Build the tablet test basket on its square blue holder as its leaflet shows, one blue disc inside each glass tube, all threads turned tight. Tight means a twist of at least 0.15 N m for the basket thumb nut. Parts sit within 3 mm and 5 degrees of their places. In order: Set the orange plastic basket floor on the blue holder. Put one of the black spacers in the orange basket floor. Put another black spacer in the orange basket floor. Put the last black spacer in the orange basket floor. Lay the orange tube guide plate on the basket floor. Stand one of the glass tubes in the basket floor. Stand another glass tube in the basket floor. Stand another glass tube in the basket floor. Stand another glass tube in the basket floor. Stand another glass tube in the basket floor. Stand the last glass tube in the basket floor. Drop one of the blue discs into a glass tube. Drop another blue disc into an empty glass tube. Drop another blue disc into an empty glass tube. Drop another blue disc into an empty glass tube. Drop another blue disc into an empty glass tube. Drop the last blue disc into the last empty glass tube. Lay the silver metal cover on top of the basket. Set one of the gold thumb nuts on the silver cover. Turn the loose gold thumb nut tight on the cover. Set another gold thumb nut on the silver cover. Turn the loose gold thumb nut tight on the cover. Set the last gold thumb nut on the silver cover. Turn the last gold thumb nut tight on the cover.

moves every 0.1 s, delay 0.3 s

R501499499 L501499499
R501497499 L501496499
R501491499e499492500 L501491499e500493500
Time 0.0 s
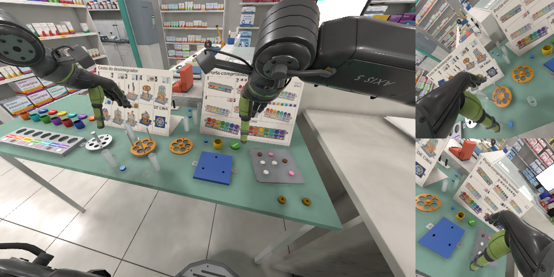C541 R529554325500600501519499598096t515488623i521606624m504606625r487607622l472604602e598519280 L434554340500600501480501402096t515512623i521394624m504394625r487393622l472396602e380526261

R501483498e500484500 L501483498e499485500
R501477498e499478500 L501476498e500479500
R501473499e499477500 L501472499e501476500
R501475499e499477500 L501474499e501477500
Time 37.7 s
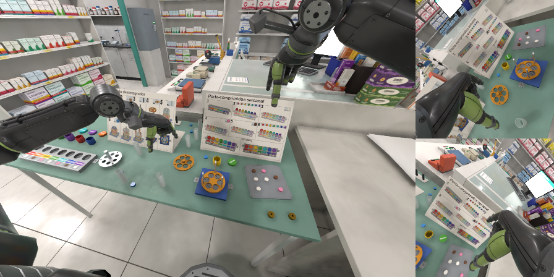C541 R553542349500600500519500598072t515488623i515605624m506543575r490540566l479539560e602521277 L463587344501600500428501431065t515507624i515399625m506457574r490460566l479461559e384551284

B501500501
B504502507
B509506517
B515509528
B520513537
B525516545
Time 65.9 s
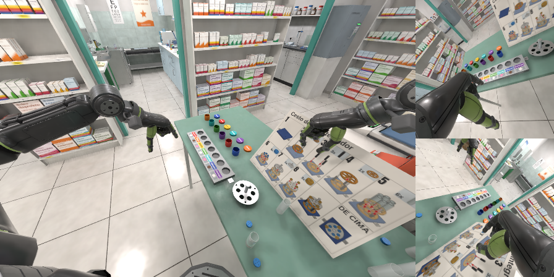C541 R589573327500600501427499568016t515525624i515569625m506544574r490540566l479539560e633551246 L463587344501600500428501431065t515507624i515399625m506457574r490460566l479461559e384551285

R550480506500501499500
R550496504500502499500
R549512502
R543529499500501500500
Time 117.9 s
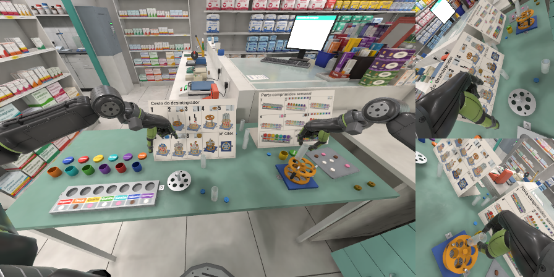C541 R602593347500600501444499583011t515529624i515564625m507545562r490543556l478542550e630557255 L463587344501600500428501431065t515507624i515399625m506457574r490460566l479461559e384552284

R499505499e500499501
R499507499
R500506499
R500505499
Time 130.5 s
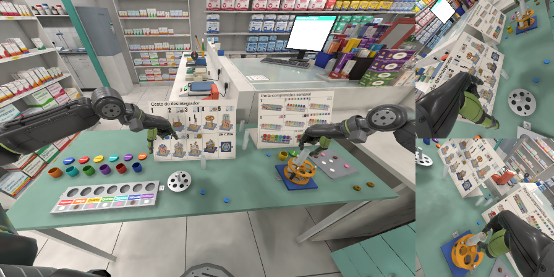C541 R600594341500600501444499583011t515529624i515564625m507544563r490543557l478541551e632558249 L463588344501600500428501431065t515507624i515399625m506457574r490460566l479461559e384552284

hold
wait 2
R498499499
hold
hold
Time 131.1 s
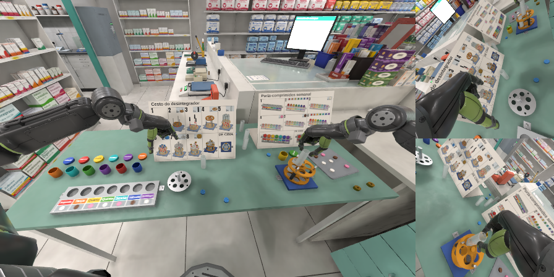C541 R599595341500600501444499583011t515529624i515564625m507544563r490543557l478541551e632558249 L463588344501600500428501431065t515507624i515399625m506457574r490460566l479461559e384552284

hold
R499499499499500501500
R498501500498500502500
R498504500
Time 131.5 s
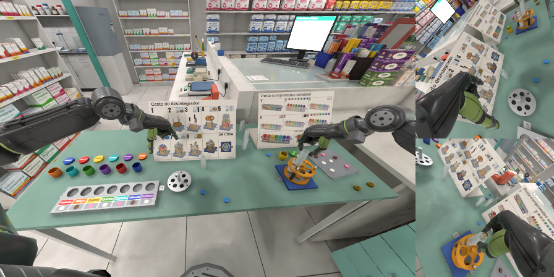C541 R599595341500600501444499583011t515529624i515564625m507544563r490543557l478541551e632558249 L463589344501600500428501431065t515507624i515399625m506457574r490460566l479461559e384552284

R499507499
R500507498
R501505498
R500502499
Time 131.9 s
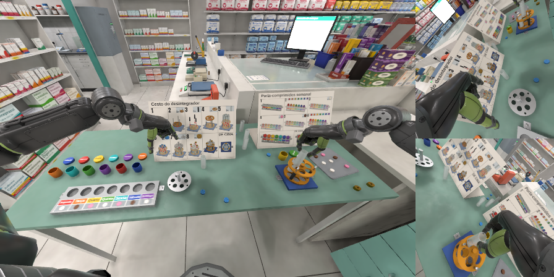C541 R598596341499600499444500583011t515529624i515564625m507544563r490543557l478541551e632558250 L463589344501600500428501431065t515507624i515399625m506457574r490460566l479461559e384552284

hold
Rt500508498i502491498r499501499l500501499
hold
hold
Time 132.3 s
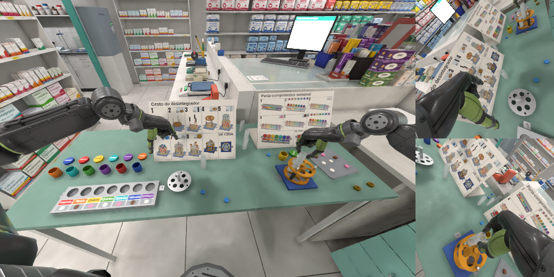C541 R598598341499600499444500583011t515529624i515564625m507544563r490543557l478541551e632559250 L463588344501600500428501431065t515507624i515399625m506457574r490460566l479461559e384552284

R500499499
R501501499
R501503499
R500504499
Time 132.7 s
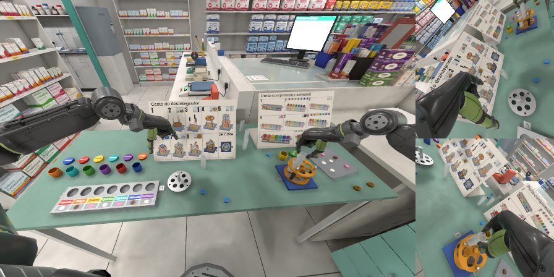C541 R598598341499600499444500583011t515529624i516564626m507544563r489543556l478542551e632559250 L463588344501600500428501431065t515507624i515399625m506457574r490460566l479461559e384552284

R500504499
R500505498
R500498498
hold
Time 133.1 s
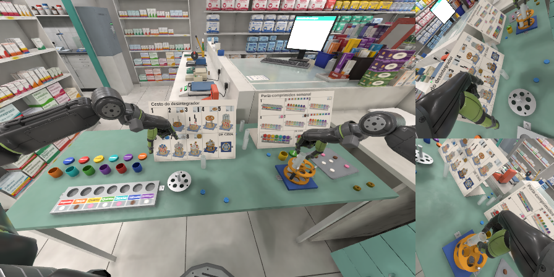C541 R599600341499600499444500583010t514529624i516564626m507544563r489543556l478542551e632560250 L463588344501600500428501431065t515507624i515399625m506457574r490460566l479461559e384552284

hold
hold
R499499499
hold
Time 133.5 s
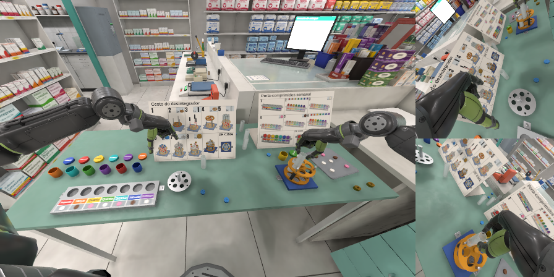C541 R599600341499600499444500583010t514529624i516564626m507544563r489543556l478542551e632560250 L463589344501600500428501431065t515507624i515399625m506457574r490460566l479461559e384552284

R499498499e499505503 Le502505502
R500495499t502508498
R500494498
R500494499500500500500
hold
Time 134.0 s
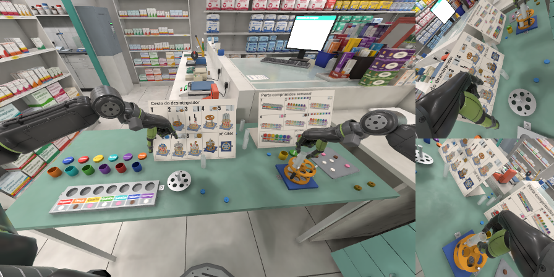C541 R599598341499600499444500583010t514529624i516564626m507544563r489543556l478542551e632558250 L463587344501600500428501431065t515507624i515399625m506457574r490460566l479461559e384550284

hold
hold
R500500498501500499500
R500501498504500499500
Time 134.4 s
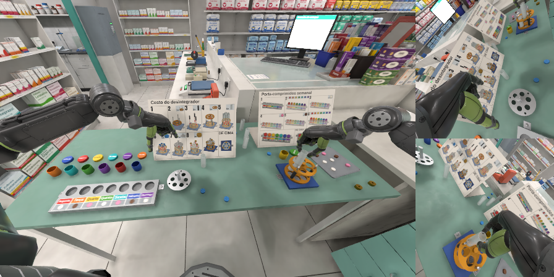C541 R599596341499600499444500583010t515529624i516564626m507544563r489543556l478542551e632558250 L463586344501600500428501431065t515507624i515399625m506457574r490460566l479461559e384551284

R500502498505500500500
R500503498
R500504498
R500504499
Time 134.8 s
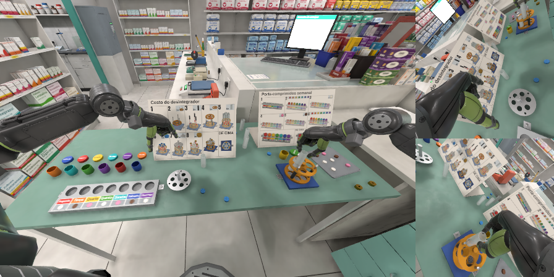C541 R599597341500600502444498583010t515529624i516564626m507544563r489543556l478542551e632559249 L463586344501600500428501431065t515507624i515399625m506457574r490460566l479461559e384551284

R500505499
R500505499
R500505499
R500504499
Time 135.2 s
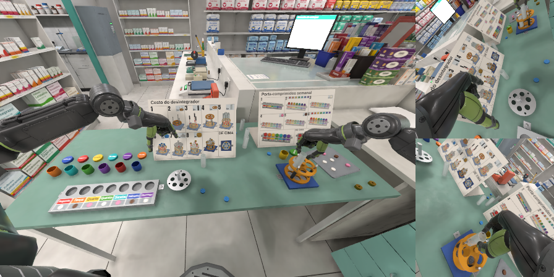C541 R599599341499600503444497583010t515529624i516564626m507544563r489543556l478542551e633560248 L463586344501600500428501431065t515507624i515399625m506457574r490460566l479461559e384551284

R499504499
R499505499
R499505498
R500505498
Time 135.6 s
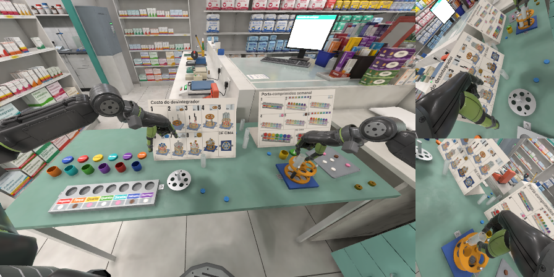C541 R599602341499600503444497583010t515529624i516564626m507544563r489543556l478542551e633561247 L463586344501600500428501431065t515507624i515399625m506457574r490460566l479461559e384551284

R500505499
R500505499
R500504499
R500504499
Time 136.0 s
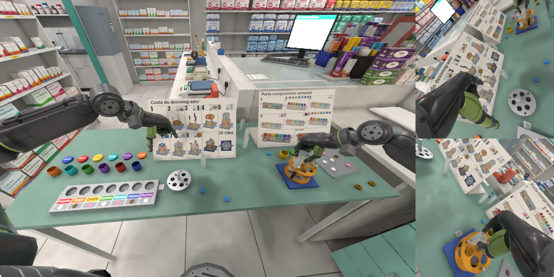C541 R599604340499600503444497583010t515529624i516564626m507544563r489543556l478542551e633561247 L463586344501600500428501431065t515507624i515399625m506457574r490460566l479461559e384551284

R500505499t502508498i500492497
R499505499
R499504499
R500504499
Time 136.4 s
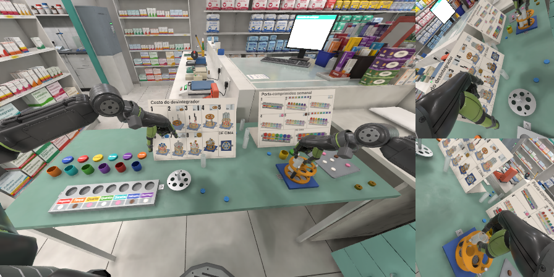C541 R599607341499600503444497583010t515529624i516564626m507544563r489543556l478542551e633562247 L463586344501600500428501431065t515507624i515399625m506457574r490460566l479461559e384551284

R500505499
R500504498t500505499i501495499
Rt500501500i500499500
Rt500498500i500502500
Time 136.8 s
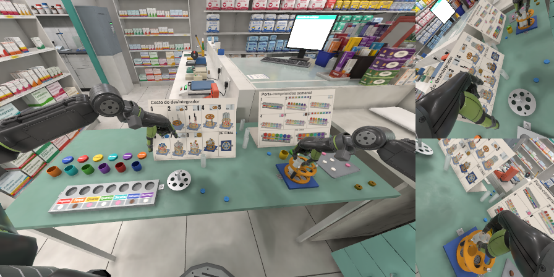C541 R599609341499600503444497583010t516529624i515564625m507544563r489543556l478542551e632563247 L463586344501600500428501431065t515507624i515399625m506457574r490460566l479461559e384551284

Rt500496500i500503500
Ri500503500
Rt500497500m500500501r500499501l500500501
Ri500502500m500499505r500498503l500498504
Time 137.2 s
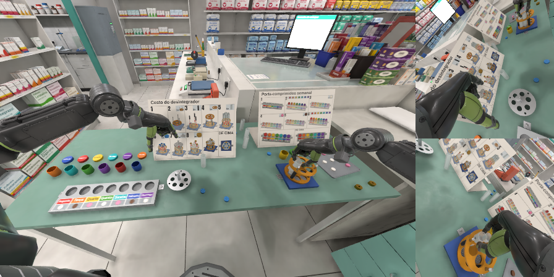C541 R599610340499600503444497583013t516527625i515566625m507544563r489543556l478542551e633564247 L463586344501600500428501431065t515507624i515399625m506457574r490460566l479461559e384551284

Rt499499500m500500506r501497505l501497504
Rm499500506r500498506l501499503
Ri500501500m499500506r500500504l501498503
Rm500499504r500500504l501498503
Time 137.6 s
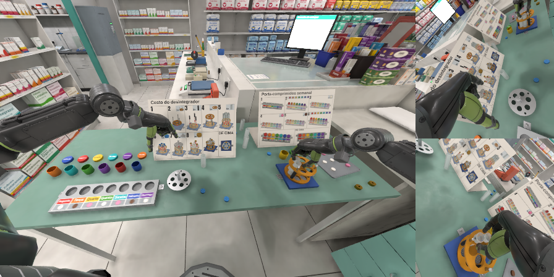C541 R599610340499600503444497583017t516524624i515569625m507544566r490542558l478541553e633564247 L463586344501600500428501431065t515507624i515399625m506457574r490460566l479461559e384551284

Rm500500503r500500502l501499503
Rm500500502r500500502
R499497500r500500502
R497491500l500500501
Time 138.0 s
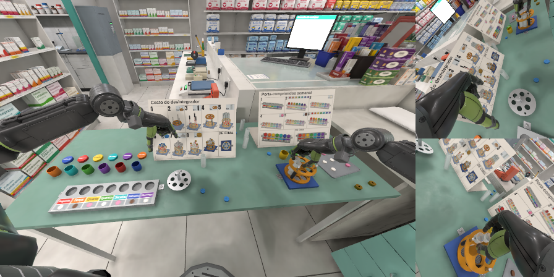C541 R599610340499600503444497583018t515524624i515570625m506543573r490540564l479538557e633564247 L463586344501600500428501431065t515507624i515399625m506457574r490460566l479461559e384551284

R493485500
R484482501l500501501
R474483503t500495500i500505500
R462488505e493494518
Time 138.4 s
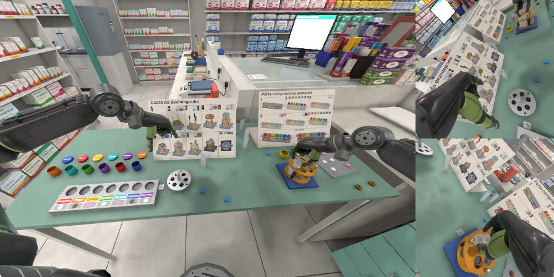C541 R598608341499600503444497583018t515524624i515570625m506543574r490540566l479538559e632563247 L463586344501600500428501431065t515507624i515399625m506457574r490460566l479461559e384551284

R454492506499500499500
R450495506t500498500
R449496506
R449496506
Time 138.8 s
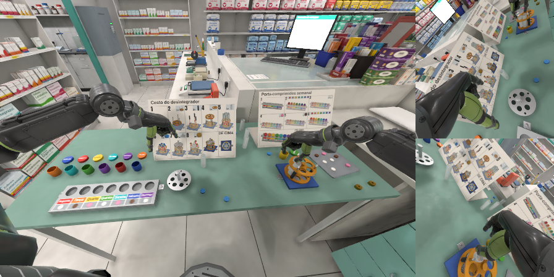C541 R585603343499600503444497583024t515520624i515575625m506543574r490540566l479539559e631561252 L463586344501600500428501431065t515507624i515399625m506457574r490460566l479461559e384551285

R449496506
R449497506500500500500e478496530
R450498506
R449499506
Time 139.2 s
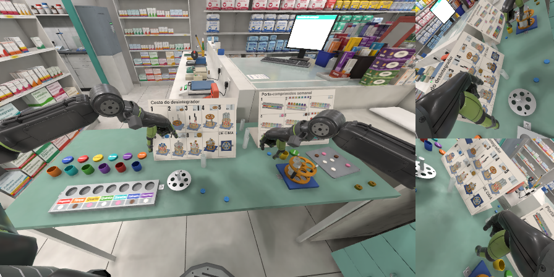C541 R564601346500600502444498583026t515519624i515575625m506543574r490540566l479539559e625561263 L463587344501600500428501431065t515507624i515399625m506457574r490460566l479461559e384551284

R450501506
R450502506500500500500
R450503506e463499528
R450503506500500500500e461498526
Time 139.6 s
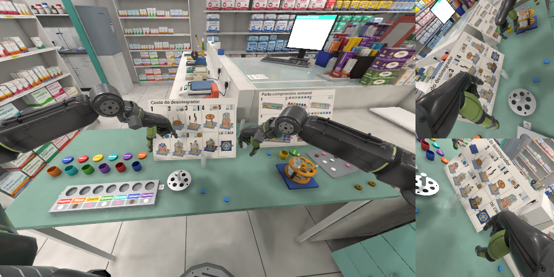C541 R542601349500600502444499583026t515519624i515575625m506543574r490540566l479539559e614560277 L463587344501600500428501431065t515507624i515399625m506457574r490460566l479461559e384551284

R452503506e462500522
R453505505500500500500e460502520
R457507505e462504516
R465509504e467505512
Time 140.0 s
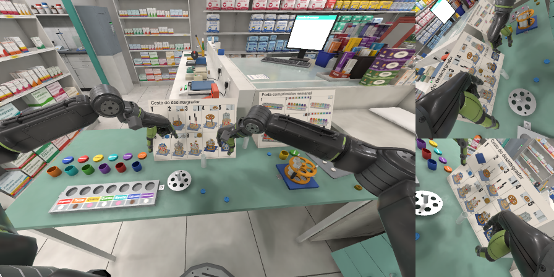C541 R520603352501600501444500583026t515519624i515575625m506543574r490540566l479539559e599560288 L463587344501600500428501431065t515507624i515399625m506457574r490460566l479461559e384551284

R475511502500500501500e475506508
R486512500
R495509499
R499504499
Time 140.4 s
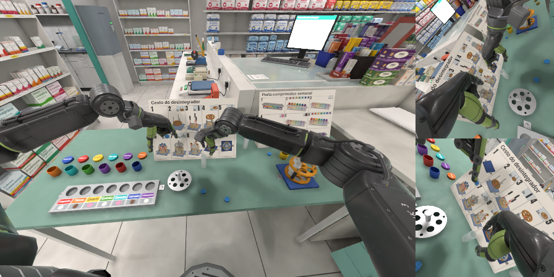C541 R503607355501600500444500583026t515519624i515575625m506543574r490540566l479539559e584561295 L463587344501600500428501431065t515507624i515399625m506457574r490460566l479461559e385551284

R500500499500500500500
hold
hold
hold
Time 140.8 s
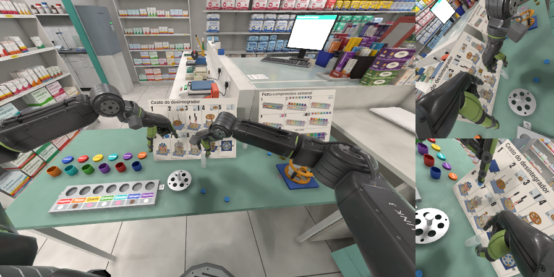C541 R500610355500600500444500583026t515519624i515575625m506543574r490540566l479539559e580563296 L463587344501600500428501431065t515507624i515399625m506457574r490460566l479461559e385551284

hold
R503499498
hold
R502499499
hold
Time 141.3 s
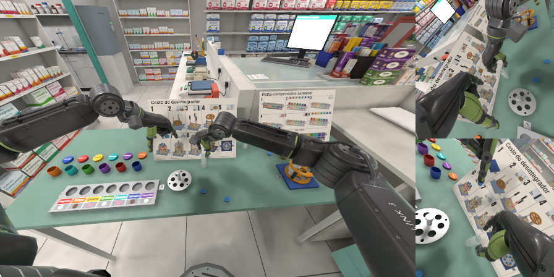C541 R500610355501600500444500583026t515519624i515575625m506543574r490540566l479539559e580563296 L463587344501600500428501431065t515507624i515399625m506457574r490460566l479461559e385551284

hold
R500504499
R500509499501500500500
R500513499
R501512499
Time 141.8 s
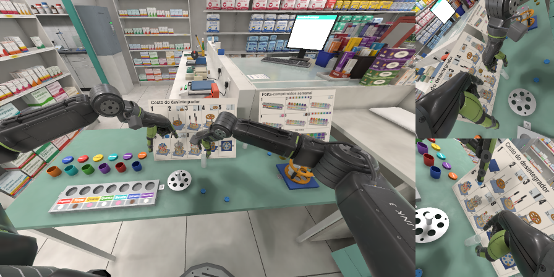C541 R500610355501600500444500583026t515519624i515575625m506543574r490540566l479539559e580563296 L463587344501600500428501431065t515507624i515399625m506457574r490460566l479461559e385551284

R501509499
R501505499
R501502499
R501500498
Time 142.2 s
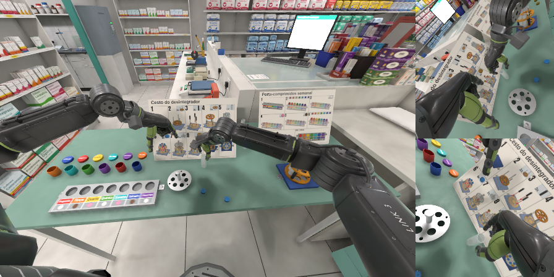C541 R500615356501600501444500583026t515519624i515575625m506543574r490540566l479539559e580566296 L463587344501600500428501431065t515507624i515399625m506457574r490460566l479461559e385551284

hold
R501499499t500507500i500495500
Rt500512500i500489500
Ri500489500
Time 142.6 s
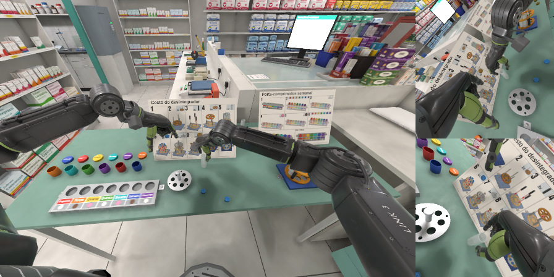C541 R500617356501600501444500583026t515519624i515575625m506543574r490540566l479539559e580567296 L463587344501600500428501431065t515507624i515399625m506457574r490460566l479461559e385551284

Rt500504499i500496499m500500499r500500499
Rt501508498i501493498m500500497r500500497l500500497
Ri501493498
Rm500500497r500500497l501500497
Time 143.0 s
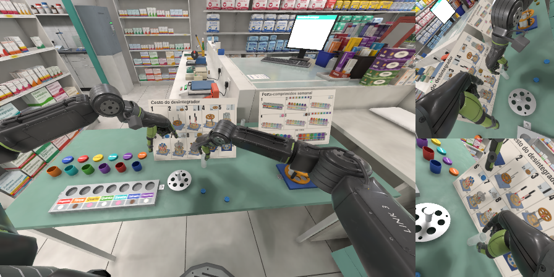C541 R500617356501600501444500583012t515528625i515567626m506543574r490540566l479539559e580567296 L463587344501600500428501431065t515507624i515399625m506457574r490460566l479461559e385551284

Rt500507498m500500497r500500497l501501498
Ri501493498m500500497r500500497l501501498
Rm500500497r500500497l500500498
Rm500500497r500500497l500500498
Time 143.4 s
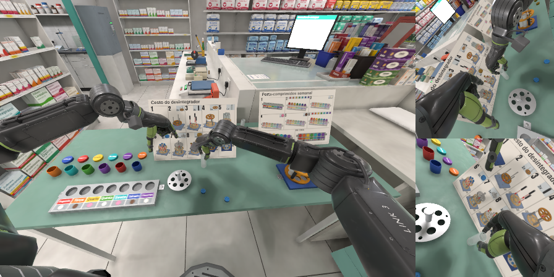C541 R500617356501600501444500583010t515529624i515566625m506543571r490540563l479539557e580567296 L463587344501600500428501431065t515507624i515399625m506457574r490460566l479461559e385551284

R501497498
R503491498m500500497r500501497l500501498
R507484498
R521478495
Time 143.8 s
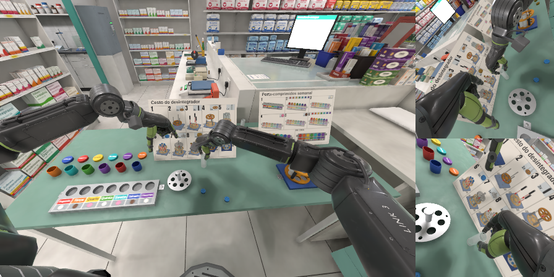C541 R500617356501600501444500583010t515529624i516565625m506544567r490540560l479540554e580567296 L463587344501600500428501431065t515507624i515399625m506457574r490460566l479461559e385551284

R536475492m500501498r499501499l500501499e531486491
R548478489e541486485
R553482488
R554484488t501508499r500502499
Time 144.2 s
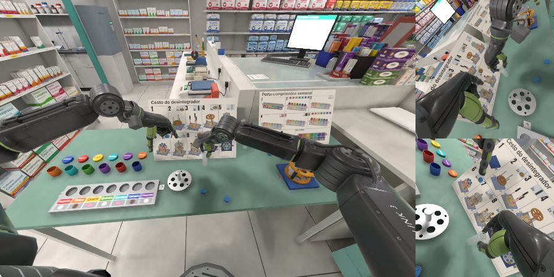C541 R504612355501600501444500583010t515529624i516565625m506544564r490541557l479541552e584565295 L463587344501600500428501431065t515507624i515399625m506457574r490460566l479461559e385551284

R553483489
R553483489
R553483488
R554483488e532493469
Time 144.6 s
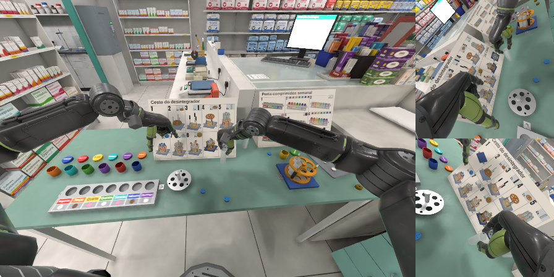C541 R525603350500600501444499583011t515529624i516565625m506545563r490542556l478542551e602560286 L463586344501600500428501431065t515507624i515399625m506457574r490460566l479461559e384551284

R554484488e529492469 Le500501501
R554485489e525493470
R554487488
R553482489
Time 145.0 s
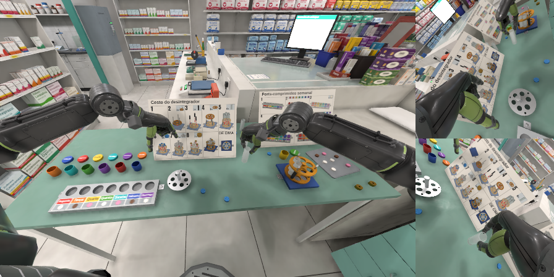C541 R548597346501600501444499583011t515530625i516566625m506545563r490543556l478542551e617558274 L463587344501600500428501431065t515507624i515399625m506457574r490460566l479461559e384551284

R554484489499500500500
R554487489
R553491488
R548497489e510498477
